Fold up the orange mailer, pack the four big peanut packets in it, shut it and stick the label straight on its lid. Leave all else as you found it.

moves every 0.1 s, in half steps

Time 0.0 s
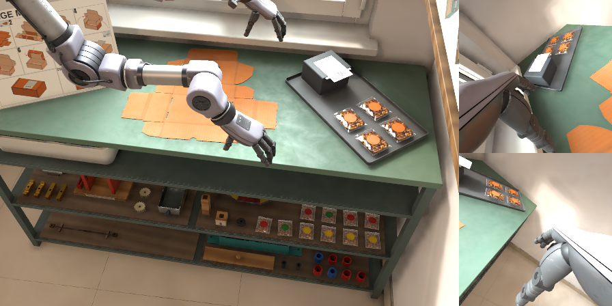C550 R507734449500600500599500484096t515488623i526605624m505606625r484606622l460602603e406683476 L522734577500600500401500516096t515512623i526395624m505394625r484394622l460398603e418686581

hold
B501498501
B504492505
B508485511
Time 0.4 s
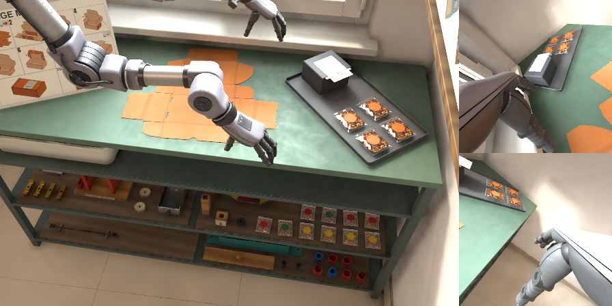C550 R509734449500600500599500485096t515488623i526605624m505606625r484606622l460602603e407683475 L522734576500600500401500515096t515512623i526395624m505394625r484394622l460398603e418686580

B513477516
B517470520
B520464524
B524458529
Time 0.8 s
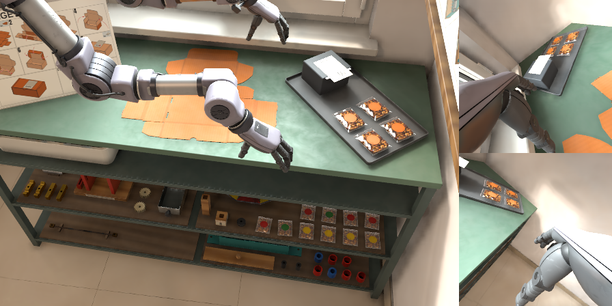C550 R519734443500600500600500491096t515488623i526605624m505606625r484606622l460602603e415683464 L525734571500600500400500509096t515512623i526395624m505394625r484394622l460398603e420686570

B527452533
B530448536
B532445538
B534442540
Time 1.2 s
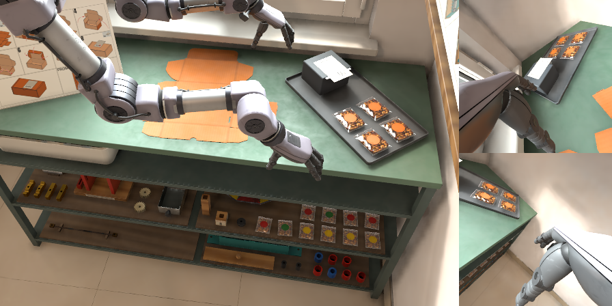C550 R538734434500600500600500502096t515488623i526605624m505606625r484606622l460602603e432683444 L529734562500600500400500498096t515512623i526395624m505394625r484394622l460398603e425686550

B534441541
B535441541
B535440542
B534442540
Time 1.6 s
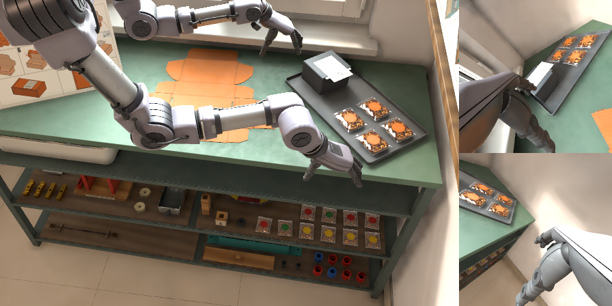C550 R561734428500600500599500515096t515488623i526605624m505606625r484606622l460602603e454683424 L536734553500600500401500485096t515512623i526395624m505394625r484394622l460398603e433686528

B533444539
B530448536
B528450535
B526455531
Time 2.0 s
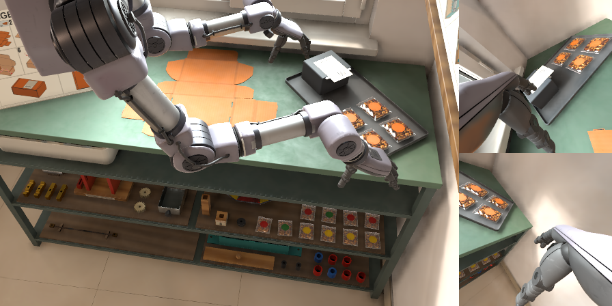C550 R581734424500600500597500526096t515488623i526605624m505606625r484606622l460602603e476683408 L542734546500600500403500474096t515512623i526395624m505394625r484394622l460398603e443686510

B523461527
B519467523
B515473519
B511480514
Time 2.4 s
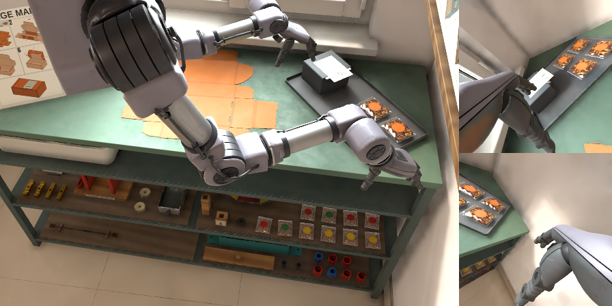C550 R593734424500600500595500532096t515488623i526605624m505606625r484606622l460602603e490683400 L546734543500600500405500468096t515512623i526395624m505394625r484394622l460398603e451686499

B507487509
hold
hold
hold
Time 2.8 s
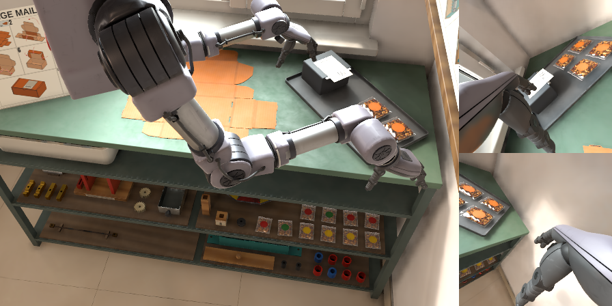C550 R595734424500600500594500533096t515488623i526605624m505606625r484606622l460602603e494683398 L546734543500600500406500467096t515512623i526395624m505394625r484394622l460398603e453686496

hold
hold
Lt504498501i500498499
Lt531479502i501490496m500493499r500498499
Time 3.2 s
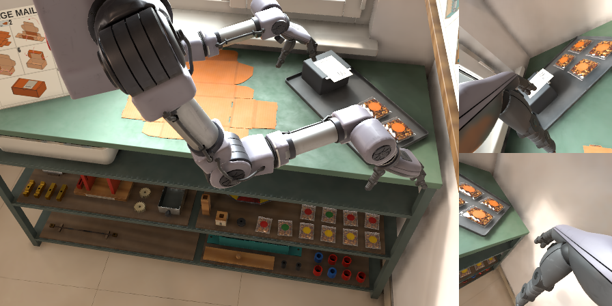C550 R595734424500600500594500533096t515488623i526605624m505606625r484606622l460602603e494683398 L546734543500600500406500467096t517511624i526395624m505394625r484394622l460398603e453686496

Lt555449491i503474485m500482496r499488496l499496498
Lt555421471i504467477m500468489r498480491l498490493
Lt521411454i503472477m500463480r497467480l496484486
Lt491431460m500475485l496483484
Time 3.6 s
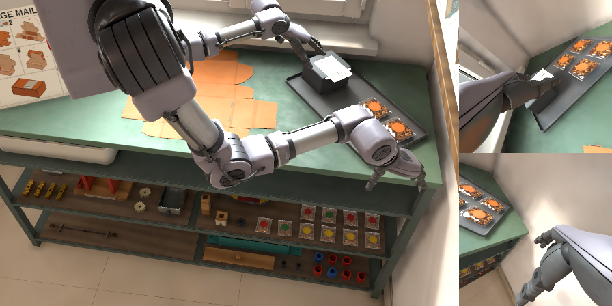C550 R595734424500600500594500533096t515488623i526605624m505606625r484606622l460602603e494683398 L546734542500600500406500467048t578423590i529363604m505356611r481365608l458387595e453686496

Lm500488491r498485487l497487487
Lt488488493i500497497m500496496r500498498l499496496
Lt492499504i499505504m500518513r501509507l499498497
Lt491508512i498515512m500574518r505551521l504519513
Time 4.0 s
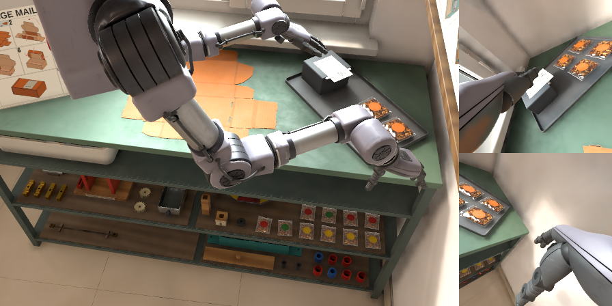C550 R595734424500600500594500533096t515488623i526605624m505606625r484606622l460602603e494683398 L546734542500600500406500467025t560401579i530363604m505360614r481364606l456381589e453686496

Lt484515516i497524517m500606483r508594499l513561513
Lt476518513i498518512m500586446r507591458l517582482
Lt481513508i499511506m500540445r504553440l512562453
Lt489507502i499509504r500514458
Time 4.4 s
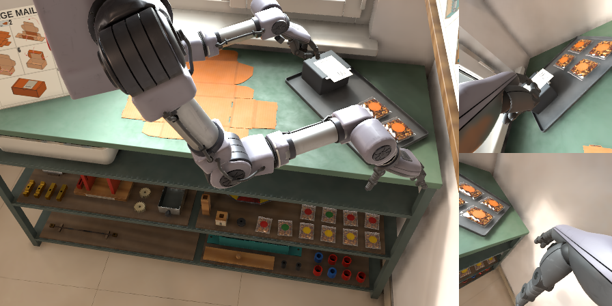C550 R595734424500600500594500533096t515488623i526605624m505606625r484606622l460602603e494683398 L546734542500600500406500467000t536419595i527384618m505460571r489463569l474464567e453686496

Lt496505502m500500493
Lt498503501m500499494r500500494l500499494
Rt504502501i500502499
Rt531521502i501510496m500507499r500502499
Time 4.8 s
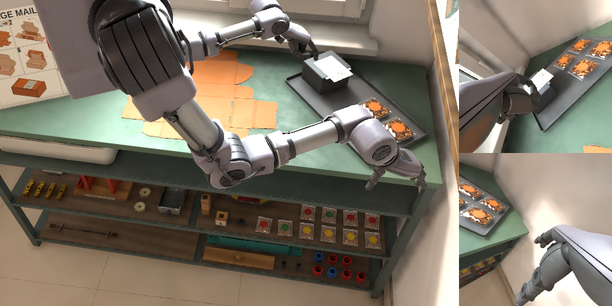C550 R595734424500600500594500533096t517489624i526605624m505606625r484606622l460602603e494683398 L546734542500600500406500467000t533422596i526390621m505460564r489463559l473464555e453686496

Rt555551491i503526485m500518496r499512496l499504498 Lt499500499
Rt555579471i504533477m500532489r498520491l498510493
Rt521590454i503528477m500537480r497533479l496516486
Rt491569460m500524485l496517484
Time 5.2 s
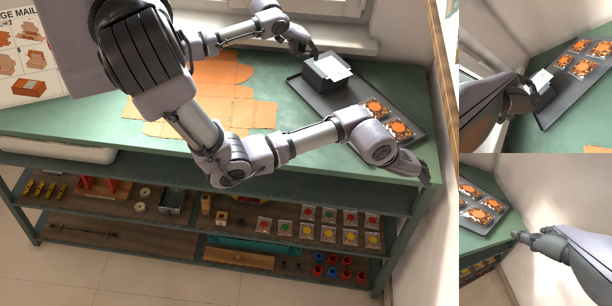C550 R595734424500600500594500533048t579577589i529637604m505644611r481634608l458613595e494683398 L546734542500600500406500467000t532422595i526390621m505460564r489463559l473463555e453686496

Rt479539477m500511491r499514489l497513487
Rm500506494r499506494l499506493
Rt490506497m500505495l499503496
R489502488499494501500l500500499 L493502490499506499500
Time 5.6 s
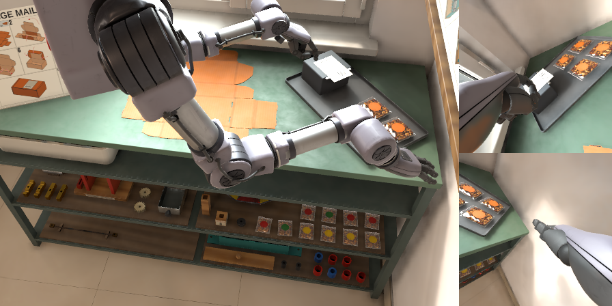C550 R595734424500600500594500534029t558603575i530640602m505653603r480644598l456620588e494683398 L546734542500600500406500467000t532422595i526390621m505460564r489463559l473463555e453686496

R469502466494478505500t496502499l500500499 L482506465499520496500
R453504448493466507500 L472512448500532494500
R446504441492462510500i500503496l500501499 L469514442500536492500
R448504442492464510500 L470510446500536492500
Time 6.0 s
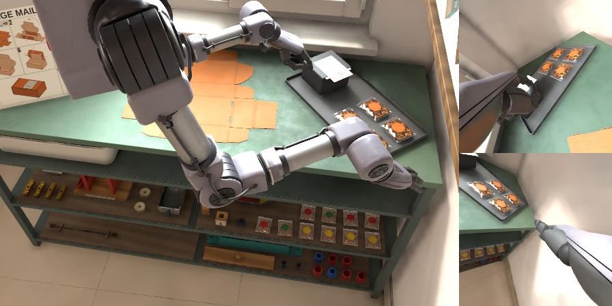C550 R584734413495600494583507556028t555604575i530640601m505653602r480644598l457618590e489686388 L540736531505600500401505490000t532422595i526390621m505460564r489463559l473463555e445688493

R449504444492464510500l499504495 L470510446499536493500
R448504442492464510500 L470512443498534491500
R448504442492462510500 L470512443498534491500
R446504441491462511500 L469510445499536493500
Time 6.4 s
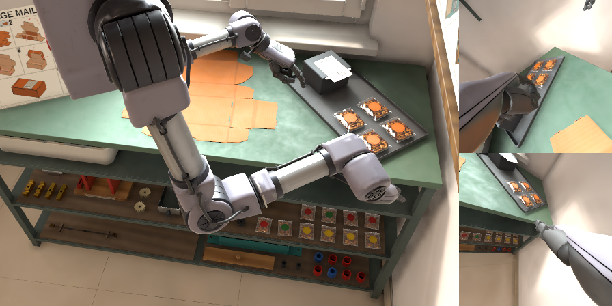C550 R572735400492599486564516576028t555604575i530640601m505653602r480644598l456620588e485688375 L534739519511599497402511516000t532422595i526390621m505460564r489463559l473463555e436689489

R446504441491464511500 L469510445499536493500
R446504443492464510500 L469512445498536491500
R446504443492464510500 L472512445498536491500
R459504454494470508500 L478508458499528496500
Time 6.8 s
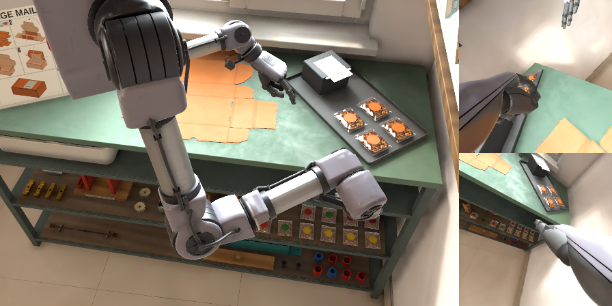C550 R561736388491597477540524588028t555604575i530640601m505653602r480644598l456620588e480686361 L527741507515599493411517542000t532422595i526390621m505460564r489463559l473463555e429690486

R480502475 L488504478499514499500
R495500494499496501500
hold
hold
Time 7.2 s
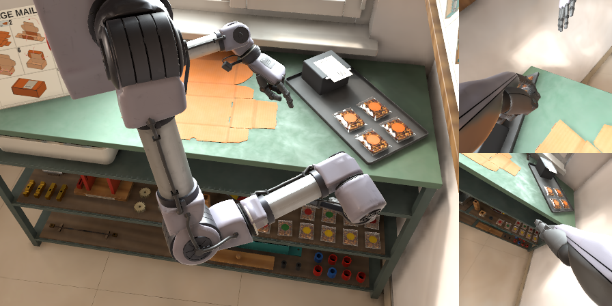C550 R559736386491597476536526590028t555604575i530640601m505653602r480644598l456620588e479686357 L527741505515599492412517545000t532422595i526390621m505460564r489463559l473463555e428690486

B500500502
B500500507
B500500516
B500500525
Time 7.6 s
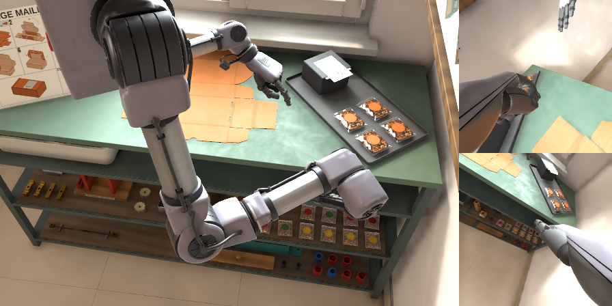C550 R561736390491597476533526591028t555604575i530640601m505653602r480644598l456620588e481686358 L524741508516599493411517542000t532422595i526390621m505460564r489463559l473463555e427690486

B500500534
B500500543
B500500550
B500501556
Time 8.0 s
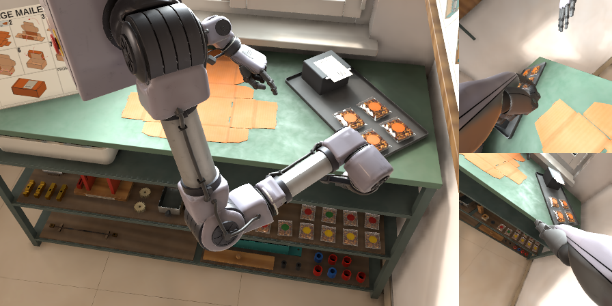C550 R565736407495597475520526594028t555604575i530640601m505653602r480644598l456620588e490686364 L513741519517598495406517529000t532422595i526390621m505460564r489463559l473463555e420690484

B500501563
B501500569
B501500571
B500500575
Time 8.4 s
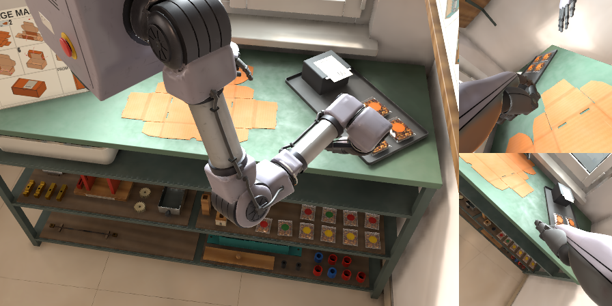C550 R567736434500597474500526597028t555604575i530640601m505653602r480644598l456620588e502686376 L492741533517598498402518508000t532422595i526390621m505460564r489463559l473463555e409690479

B500500579
B500500579
B500500579
B500500581
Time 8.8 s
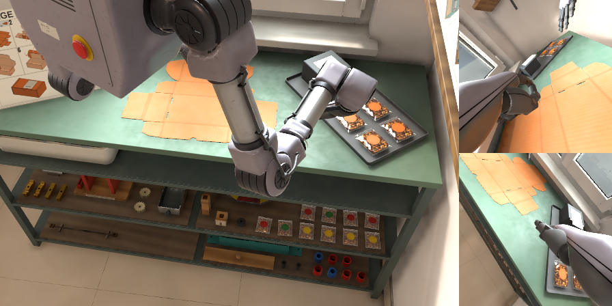C550 R562736465507597475476526594028t555604575i530640601m505653602r480644598l456620588e513686393 L465741543517598503403517484000t532422595i526390621m505460564r489463559l473463555e398690470

B500500579
B501500575
L501502499 B501500573
B500500568
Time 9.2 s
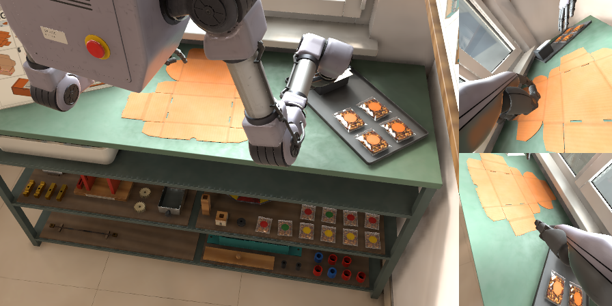C550 R551736493512597477456526586028t555604575i530640601m505653602r480644598l456620588e520686411 L439741546516598507409518462000t532422595i526390621m505460564r489463559l473463555e390690460

B500500564
B500500556
B500500549
B500500541
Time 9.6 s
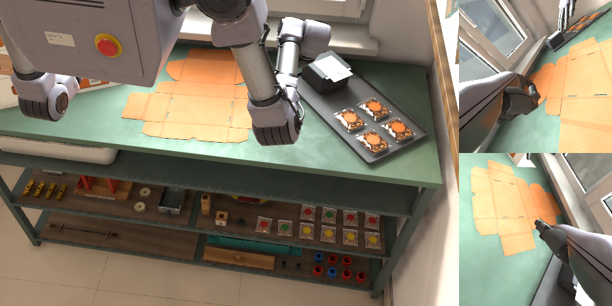C550 R539736510516597479442526577028t555604575i530640601m505653602r480644598l456620588e522686426 L420741544515598509416517448000t532422595i526390621m505460564r489463559l473463555e385690451

B500500534
B500500526
B500500517
hold
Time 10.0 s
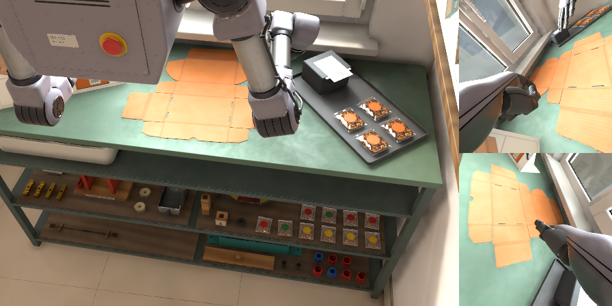C550 R533736517517597481437526573028t555604575i530640601m505653602r480644598l456620588e522686433 L412741542514598510420517442000t532422595i526390621m505460564r489463559l473463555e384690446

hold
hold
hold
hold
R500502500 L500502500
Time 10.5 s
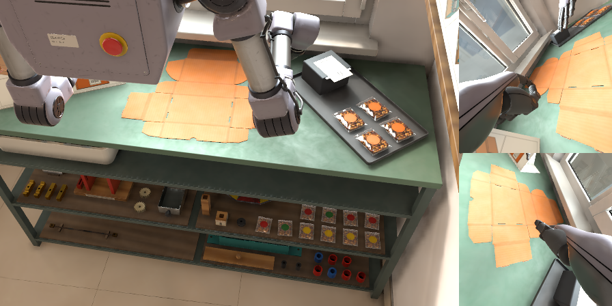C550 R533736517517597481437526573028t555604575i530640601m505653602r480644598l456620588e522686433 L412741542514599510420517442000t532422595i526390621m505460564r489463559l473463555e384690446

R500512500e500512500 L500512500e500512500
R500528500e500530500 L500528500e500530500
R500542500e500542500 L500542500e500540500
R500552500e497544500 L500552500e500542500
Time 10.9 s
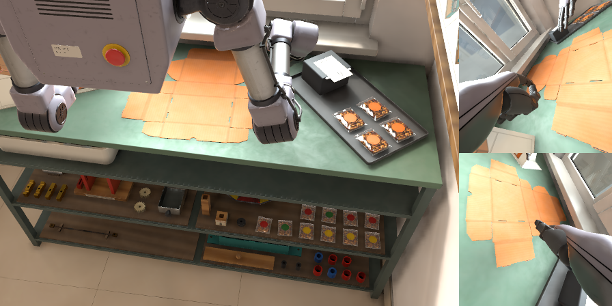C550 R533744517517597481437526573028t555604575i530640601m505653602r480644598l456620588e522691433 L412749542514599510420517442000t532422595i526390621m505460564r489463559l473463555e384695446

R500548500e497542500 L500548500e500540500
R500544500e500542500 L500544500e500542500
R500540500e500542500 L500540500e500542500
R500542500e500542500 L500542500e500542500
